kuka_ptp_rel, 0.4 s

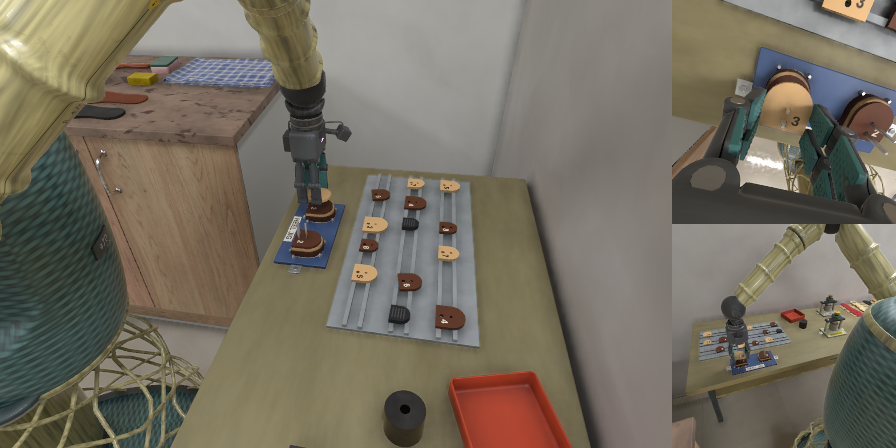R joints 132 -7 55 106 -49 -49 100, 543 234 70, 1 -1 -100, -29 -96 1, 49. Torso joints 528. Base. Camera 535 -573 591, 5 79 -61, 99 -10 -4

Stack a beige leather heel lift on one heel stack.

PTP_REL {A1 -0.91, A2 -1.09, A3 -1.38, A4 0.13, A5 -0.81, A6 1.93, A7 0.53}
GRIP(43.0)
